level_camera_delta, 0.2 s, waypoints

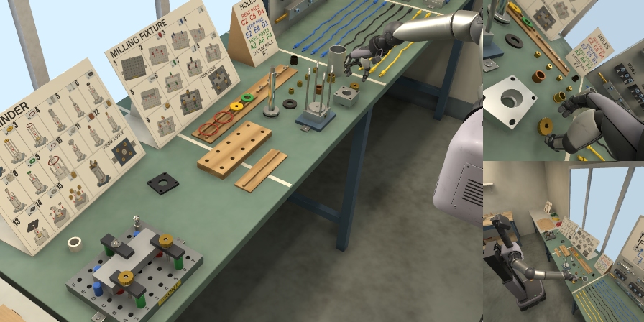R 358 928 1509, 0 100 0, -74 0 68, 40, tips 12 13 104, 20 65 105, 6 66 105, -8 34 56. Base. Camera 1819, 0 65 76, 100 1 0

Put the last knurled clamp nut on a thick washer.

R499513499500500500499t500500500i501499500m500500500r500500500 B500500500
